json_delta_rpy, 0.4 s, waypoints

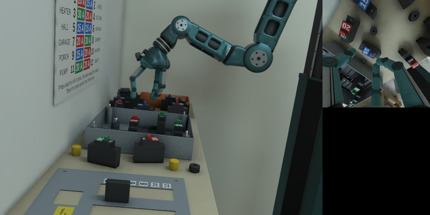R 475 -69 91, 2 1 -100, -100 -10 -2, 36, tips 0 -62 153, 7 4 153, -8 5 153. Base. Camera 605 980 300, -15 -96 -23, -99 13 10

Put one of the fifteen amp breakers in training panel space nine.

{"arm": {"position": {"x": 1.6, "y": -2.6, "z": -24.5}, "rotation": {"roll": -0.5, "pitch": -0.3, "yaw": -0.9}, "grip": 0.24, "thumb": {"thumb_x": 0.0, "thumb_y": -0.2, "thumb_z": 0.0}, "index": {"index_x": -0.4, "index_y": 0.2, "index_z": -0.1}, "middle": {"middle_x": 1.7, "middle_y": -0.4, "middle_z": -0.5}}}
